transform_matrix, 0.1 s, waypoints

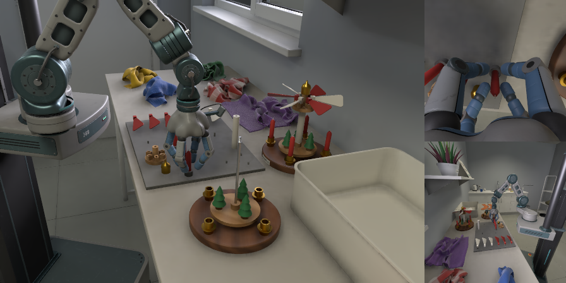R 463 -1 51, 0 0 -100, -12 -99 0, 34, tips 0 -27 158, 26 0 157, 0 26 158, -26 0 157. Base. Camera 683 -854 563, -16 88 -45, 98 19 3
matrix: 0.993 -0.119 0.001 0.463 -0.119 -0.993 0.001 -0.001 0.001 -0.001 -1.000 0.051; gripper: 0.034; thumb: 0.000 -0.027 0.158; index: 0.026 0.000 0.157; middle: 0.000 0.026 0.158; ring: -0.026 0.000 0.157
base: 0.000 0.000 0.000

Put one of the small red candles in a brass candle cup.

matrix: 0.993 -0.119 0.002 0.464 -0.119 -0.993 0.001 -0.001 0.002 -0.001 -1.000 0.052; gripper: 0.035; index: 0.027 0.000 0.157; ring: -0.027 0.000 0.158
base: 0.000 0.000 0.001
